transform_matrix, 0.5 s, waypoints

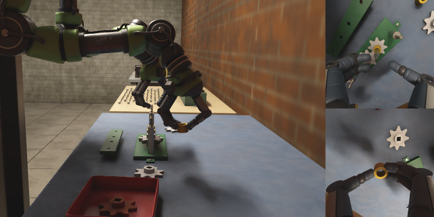R 462 -208 116, 1 0 -100, -89 45 -1, 18, tips 0 -18 128, 12 17 130, -12 18 130. L 383 36 125, 1 0 -100, 80 60 0, 35, tips 0 26 129, 12 -26 130, -12 -26 130. Base. Camera 388 -1014 320, 3 98 -18, 100 -2 2
right matrix: -0.450 -0.893 0.006 0.462 -0.893 0.450 -0.005 -0.208 0.001 -0.007 -1.000 0.116; gripper: 0.018; thumb: 0.000 -0.018 0.128; index: 0.012 0.017 0.130; middle: -0.012 0.018 0.130
left matrix: -0.602 0.799 0.005 0.383 0.799 0.602 -0.003 0.036 -0.006 0.002 -1.000 0.125; gripper: 0.035; thumb: 0.000 0.026 0.129; index: 0.012 -0.026 0.130; middle: -0.012 -0.026 0.130
base: 0.000 0.000 0.000

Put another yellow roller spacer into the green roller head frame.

right matrix: -0.276 -0.961 0.001 0.415 -0.961 0.276 0.000 -0.102 0.000 -0.001 -1.000 0.141; gripper: 0.003; thumb: 0.000 -0.010 0.125; index: 0.012 0.010 0.127; middle: -0.012 0.009 0.127
left matrix: -0.590 0.808 0.000 0.426 0.808 0.590 -0.005 0.132 -0.004 -0.003 -1.000 0.136; gripper: 0.036; thumb: 0.000 0.027 0.129; middle: -0.012 -0.027 0.130
